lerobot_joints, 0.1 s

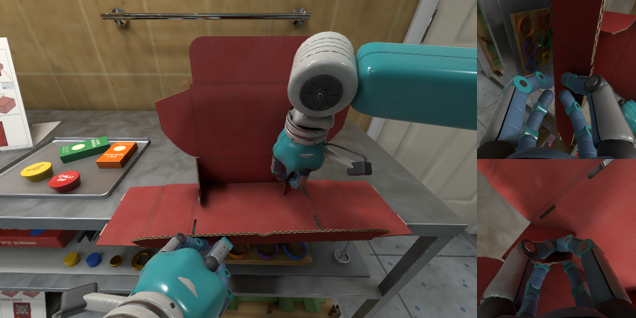R joints 54 28 -65 99 41 -91 -21, 466 -105 807, 32 -6 -95, -6 99 -8, 1, tips 0 -5 122, 6 0 122, 0 9 123, -8 0 122. L joints 17 21 -76 124 -30 -87 -59, 308 38 799, 77 -19 -60, 54 70 47, 17, tips 0 16 125, 13 0 123, 0 -14 124, -13 0 123. Torso joints 445. Base. Head 0 34. Camera 162 0 1057, 83 0 -56, 0 -100 0
{"right_j1.pos": 54.3, "right_j2.pos": 28.3, "right_j3.pos": -64.6, "right_j4.pos": 98.6, "right_j5.pos": 40.8, "right_j6.pos": -90.7, "right_j7.pos": -20.6, "right_grip.pos": 0, "right_thumb_x.pos": 0.0, "right_thumb_y.pos": -5.2, "right_thumb_z.pos": 122.4, "right_index_x.pos": 6.5, "right_index_y.pos": 0.0, "right_index_z.pos": 121.9, "right_middle_x.pos": 0.0, "right_middle_y.pos": 8.7, "right_middle_z.pos": 123.4, "right_ring_x.pos": -8.1, "right_ring_y.pos": 0.0, "right_ring_z.pos": 121.9, "left_j1.pos": 16.6, "left_j2.pos": 20.6, "left_j3.pos": -76.2, "left_j4.pos": 124.4, "left_j5.pos": -29.9, "left_j6.pos": -87.1, "left_j7.pos": -59.2, "left_grip.pos": 13, "left_thumb_x.pos": 0.0, "left_thumb_y.pos": 16.4, "left_thumb_z.pos": 124.7, "left_index_x.pos": 13.0, "left_index_y.pos": 0.0, "left_index_z.pos": 122.8, "left_middle_x.pos": 0.0, "left_middle_y.pos": -13.7, "left_middle_z.pos": 123.5, "left_ring_x.pos": -13.3, "left_ring_y.pos": 0.0, "left_ring_z.pos": 123.3, "t1.pos": 445.5, "forward.pos": 0.0, "left.pos": 0.0, "turn_left.pos": 0.0, "pan.pos": 0.0, "tilt.pos": 34.4}

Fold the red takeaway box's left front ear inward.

{"right_j1.pos": 53.0, "right_j2.pos": 28.2, "right_j3.pos": -65.4, "right_j4.pos": 97.0, "right_j5.pos": 40.5, "right_j6.pos": -88.4, "right_j7.pos": -21.2, "right_grip.pos": 0, "right_thumb_x.pos": 0.0, "right_thumb_y.pos": 21.2, "right_thumb_z.pos": 101.3, "right_index_x.pos": -28.2, "right_index_y.pos": 0.0, "right_index_z.pos": 88.0, "right_middle_x.pos": 0.0, "right_middle_y.pos": -27.3, "right_middle_z.pos": 88.6, "right_ring_x.pos": 26.3, "right_ring_y.pos": 0.0, "right_ring_z.pos": 90.8, "left_j1.pos": 14.0, "left_j2.pos": 25.4, "left_j3.pos": -76.6, "left_j4.pos": 125.2, "left_j5.pos": -34.4, "left_j6.pos": -85.0, "left_j7.pos": -55.4, "left_grip.pos": 11, "left_thumb_x.pos": 0.0, "left_thumb_y.pos": 13.7, "left_thumb_z.pos": 123.8, "left_index_x.pos": 13.3, "left_index_y.pos": 0.0, "left_index_z.pos": 122.9, "left_middle_x.pos": 0.0, "left_middle_y.pos": -14.2, "left_middle_z.pos": 123.7, "left_ring_x.pos": -14.1, "left_ring_y.pos": 0.0, "left_ring_z.pos": 123.6, "t1.pos": 444.7, "forward.pos": -0.1, "left.pos": 0.0, "turn_left.pos": 0.0, "pan.pos": -0.1, "tilt.pos": 34.4}
